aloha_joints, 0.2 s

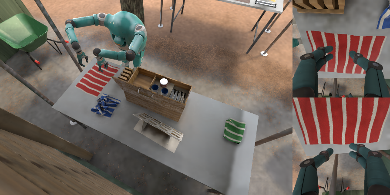R joints 106 67 -81 99 97 -83 54, 520 -206 174, 1 0 -100, 100 2 1, 40, tips 0 -29 146, 12 28 147, -12 28 147. L joints 105 40 -70 92 -89 92 76, 493 23 174, 0 -1 -100, 100 1 0, 40, tips 0 29 145, 12 -28 147, -12 -28 147. Torso joints 425. Base. Camera 1166 930 1382, -42 -26 -87, -48 88 -3
[1.833, 0.702, -1.224, 1.613, -1.557, 1.601, 1.319, 0.32, 0.000, 0.029, 0.145, 0.012, -0.028, 0.147, -0.012, -0.028, 0.147, 1.851, 1.167, -1.406, 1.730, 1.693, -1.454, 0.947, 0.32, 0.000, -0.029, 0.146, 0.012, 0.028, 0.147, -0.012, 0.028, 0.147, 0.425, 0.000, 0.000, 0.000]

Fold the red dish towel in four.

[1.775, 0.669, -1.265, 1.556, -1.621, 1.539, 1.261, 0.32, 0.000, 0.029, 0.145, 0.012, -0.028, 0.147, -0.012, -0.028, 0.147, 1.785, 1.163, -1.446, 1.731, 1.637, -1.372, 0.950, 0.32, 0.000, -0.029, 0.146, 0.012, 0.028, 0.147, -0.012, 0.028, 0.147, 0.425, 0.000, 0.000, 0.000]
